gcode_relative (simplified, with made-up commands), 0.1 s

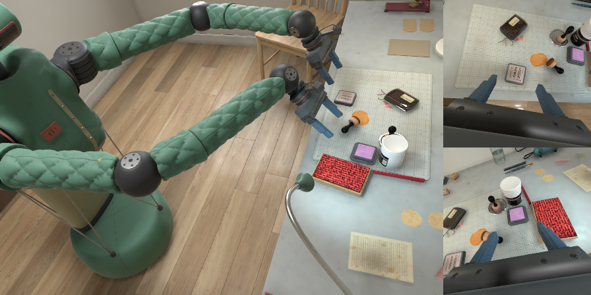R 1029 256 108, 74 -10 -66, -13 -99 0, 82. L 990 492 114, 55 -8 -83, -14 -99 0, 82. Camera 1110 -486 893, -37 55 -75, 91 37 -19

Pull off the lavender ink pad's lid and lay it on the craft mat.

T1 G91 G1 X-0.7 Y0.2 Z0.5
T2 G91 G1 X-0.5 Y0.4 Z0.7 A-0.1 B-0.2 C0.2 S82.1
